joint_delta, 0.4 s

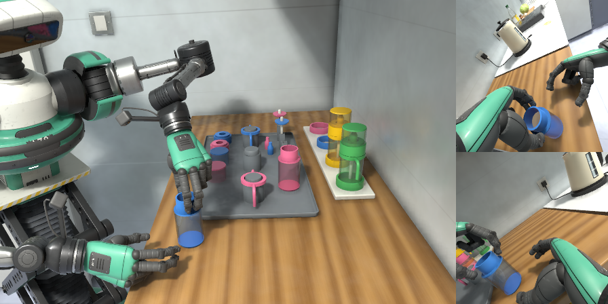R joints 68 49 -79 105 -137 9 -79, 549 23 47, -2 94 -34, 100 3 0, 74, tips 15 2 124, 24 91 125, 6 92 125, -10 40 66, -21 39 60. L joints 117 53 -103 114 74 -58 45, 538 115 107, 0 -1 -100, -92 38 -1, 51, tips 15 -14 125, 24 -80 125, 6 -80 125, -10 -40 63, -21 -39 57. Torso joints 200. Base. Camera 1083 -321 516, -63 66 -41, 74 67 -5

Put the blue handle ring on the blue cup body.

R498499501499499501500500t500500500i500500500m500500500r500500500l500500500 L556578502549531449508520t500510500i500490500m500490500r500500503l500500503 B500500500
